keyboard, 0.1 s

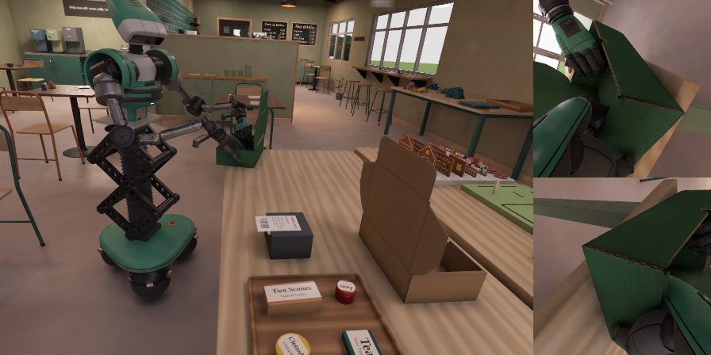R -95 485 1317, 69 66 -30, 9 34 94, 4, tips 17 43 123, 20 63 125, 4 60 124, -12 56 120, -28 61 109. L -83 484 1580, 42 90 -12, 15 7 99, 19, tips 16 -35 122, 21 -70 125, 4 -69 125, -13 -67 121, -28 -69 109. Base. Camera 1315, 2 39 92, 100 -5 0

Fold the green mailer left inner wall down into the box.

R> x4 L> x17 index 1 1 1 middle 0 1 0
